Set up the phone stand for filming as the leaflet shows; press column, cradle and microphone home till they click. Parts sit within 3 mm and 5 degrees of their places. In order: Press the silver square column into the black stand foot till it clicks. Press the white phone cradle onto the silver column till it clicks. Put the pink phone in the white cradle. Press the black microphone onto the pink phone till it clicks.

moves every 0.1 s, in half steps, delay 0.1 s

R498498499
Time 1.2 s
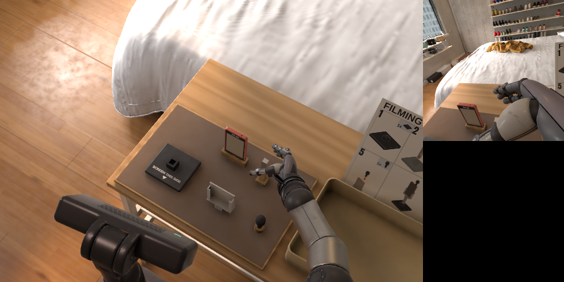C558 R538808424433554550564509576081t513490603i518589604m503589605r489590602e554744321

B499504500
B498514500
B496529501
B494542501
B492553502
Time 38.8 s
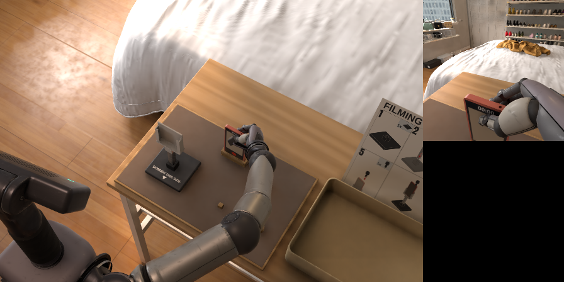C558 R523837464440568542557499582003t513530604i517545605m503545605r490545601e517775362

R455374491
R433378487500498500500i499477487r500498499
R417386485502496501500
R405394484502494501500
R397400482502492501500
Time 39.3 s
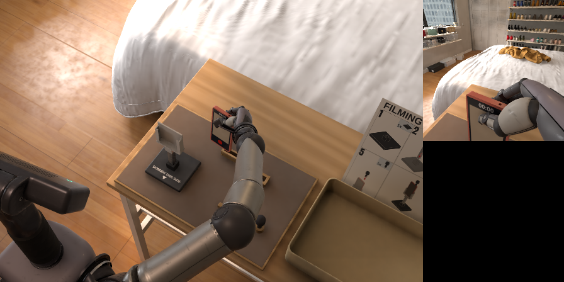C558 R510813462440568542556499583002t514530604i517546605m503544605r489543601e512754357

R391406482502492501500
R387410481502492501500
R387418481502494501500t503538476i499476486r501498500
R389424481502496501500
R399440482
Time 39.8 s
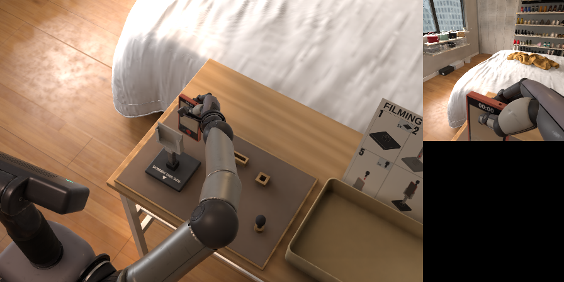C558 R487795458438567540552497585002t514530604i517546605m503544605r490543602e502738352

R417456485
R441482490500498500500
R464508494i498477487m501486492r500496498
R484520498
hold
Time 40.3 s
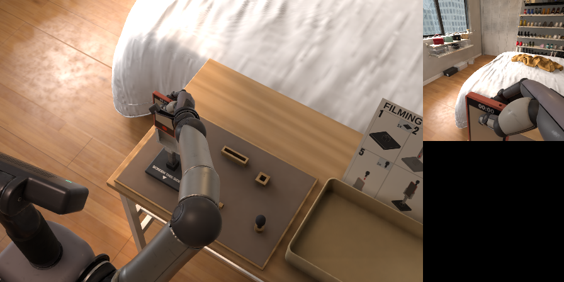C558 R476792456437567540551497586002t514530604i518546605m504545605r490544602e497734351

hold
hold
R498498499
hold
hold
hold
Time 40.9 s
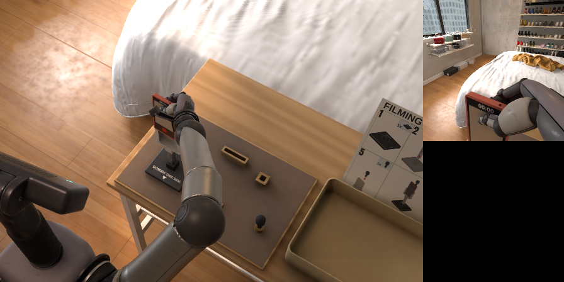C558 R476793456437567540551497586002t514530604i518546605m505545605r489544602e498735351

hold
R498498499
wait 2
R500500500504500495500
R501500502510498488500
R501504502512496487500
R499508502509496490500t502538476m500485491
R498510501505498495500
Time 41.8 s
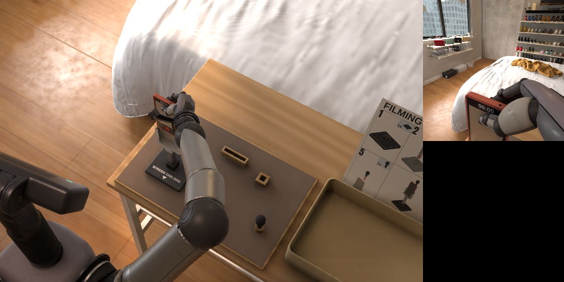C558 R477794457441568542550490586002t514530604i518546605m504544605r489544602e501737350

R496510501
R496510499
R498510499
R498512499
R498512499
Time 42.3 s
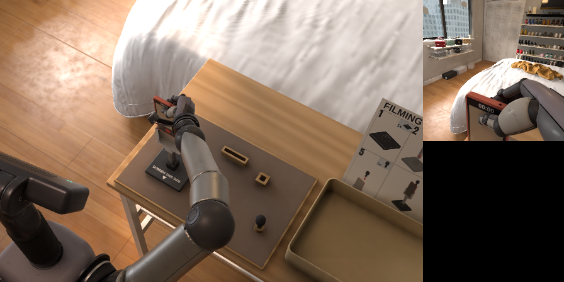C558 R476796457441568543549488586002t514530604i518546605m503544605r489543602e503739351

R498508499
R498504499
hold
hold
hold
R498510499
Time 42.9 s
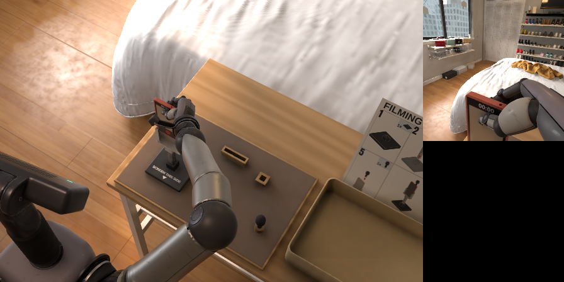C558 R476798457441568543549489586002t514530604i518546605m503544605r489543602e504740351

R498522499
R498538501
R496546501
R496548499
R496544499
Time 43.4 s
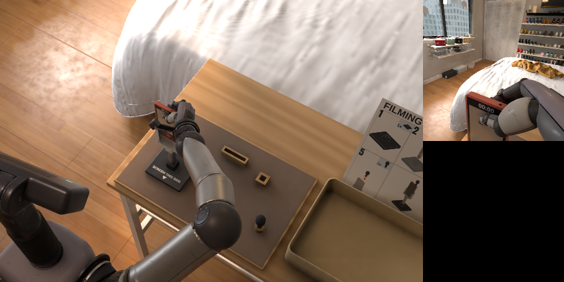C558 R476804457441568543549489586002t514530604i518546605m503544605r489543602e508746353

R498536499
R498528499
hold
R498506499
Rt501538477r501498499
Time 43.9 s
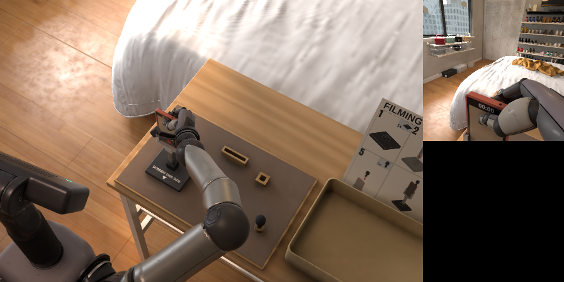C558 R476810457441568543549488586002t514530604i518546605m503544605r489543602e510750354

hold
hold
R498498501500500500500
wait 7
Rt500528486i498483491m501489493r500499500
Rt499509497i499495498m500497498
Rt500499500i500501500m500501500r500501500
Rt500498500i500502500m500502500r500502500
